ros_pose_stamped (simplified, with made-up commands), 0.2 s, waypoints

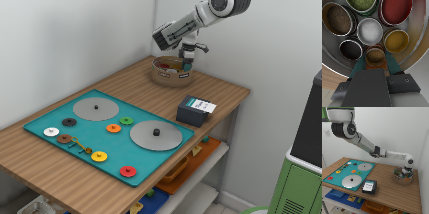R 670 -402 43, 0 0 -100, 63 -78 0, 59. Base. Camera -203 1237 893, 45 -74 -50, -82 -56 10
pose: {position: {x: 0.6698, y: -0.4016, z: 0.0427}, orientation: {x: -0.943, y: -0.333, z: 0.001, w: 0.001}}
gripper: {position: 0.0594}
base: {forward: 0.0000, left: 0.0000, turn_left: 0.000}

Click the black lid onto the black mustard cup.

pose: {position: {x: 0.6704, y: -0.3990, z: 0.0568}, orientation: {x: -0.943, y: -0.333, z: 0.001, w: 0.002}}
base: {forward: 0.0002, left: -0.0002, turn_left: 0.000}
